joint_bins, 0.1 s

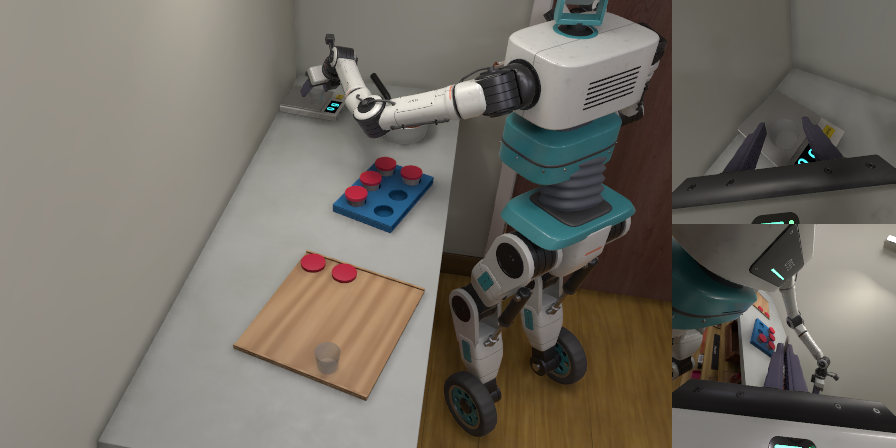R joints 14 27 15 131 -61 96 101, 287 -109 291, -10 98 -19, 69 21 69, 3. L joints 58 35 -51 66 -135 52 20, 748 309 71, 70 -5 -71, -7 -100 0, 67. Torso joints 360. Base. Camera -928 1262 1091, 66 -41 -63, -52 -85 1

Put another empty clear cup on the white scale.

128 128 128 128 128 128 128 0 129 131 129 135 129 133 130 133 128 128 128 128
